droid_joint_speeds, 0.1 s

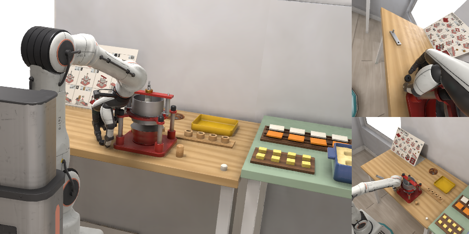R joints 16 -8 121 23 63 -98, 509 4 22, 0 0 -100, 71 70 0, 22, tips 21 36 176, 21 97 178, 9 62 106, -14 57 94, -30 55 85. Torso joints 285. Base. Camera -944 -441 596, 95 13 -30, 16 -98 8

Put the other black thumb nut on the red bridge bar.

[0.00, 0.00, 0.00, 0.00, 0.00, 0.00, 0.89, 0.000, 0.000, 0.000, 0.000, -0.012, -0.009, 0.000, 0.000, 0.000, 0.000, 0.000, 0.000, 0.000, 0.000, 0.000, 0.000, 0.000, 0.000, 0.00]
